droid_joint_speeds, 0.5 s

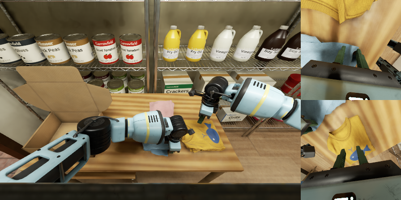R joints 84 47 -85 95 -102 85 -16, 478 -264 945, 1 0 -100, 90 -43 1, 33. L joints 72 -7 -96 69 64 -79 -10, 377 -111 819, 1 0 -100, -100 1 -1, 33. Torso joints 510. Base. Head 0 44. Camera 105 0 1439, 72 0 -69, 0 -100 0

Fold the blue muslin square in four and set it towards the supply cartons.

[0.00, 0.00, 0.00, 0.00, 0.00, 0.00, 0.00, 0.70, -0.02, -0.01, -0.01, -0.03, -0.01, 0.02, -0.01, 0.70, 0.000, 0.000, 0.000, 0.000, 0.00, 0.00]
